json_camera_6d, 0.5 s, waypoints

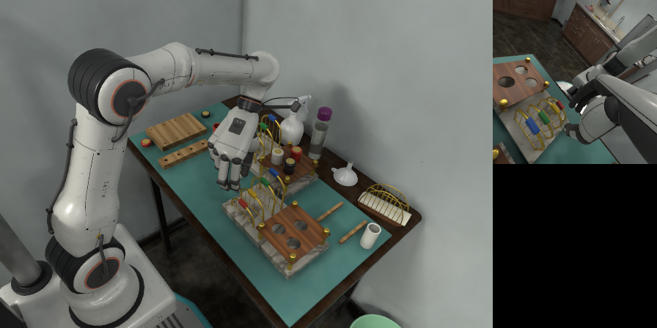R -21 39 921, -4 72 69, -49 59 -64, 40, tips 21 35 177, 34 97 178, 9 97 178, -13 58 87, -31 57 79. Base. Camera 808, 5 -73 -69
{"arm": {"position": [-0.021, 0.039, 0.921], "rotation": [0.873, 0.361, -0.328, -0.487, 0.591, -0.643], "gripper": 0.040, "thumb": [0.021, 0.035, 0.177], "index": [0.034, 0.097, 0.178], "middle": [0.009, 0.097, 0.178], "ring": [-0.013, 0.058, 0.087], "little": [-0.031, 0.057, 0.079]}, "base": [0.000, 0.000, 0.000]}

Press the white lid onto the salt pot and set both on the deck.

{"arm": {"position": [-0.032, -0.002, 1.010], "rotation": [0.993, -0.048, 0.111, 0.114, 0.676, -0.728], "gripper": 0.050, "thumb": [0.022, 0.030, 0.177], "index": [0.034, 0.102, 0.178], "middle": [0.009, 0.102, 0.178], "ring": [-0.014, 0.057, 0.093], "little": [-0.030, 0.056, 0.082]}, "base": [0.000, 0.000, 0.000]}
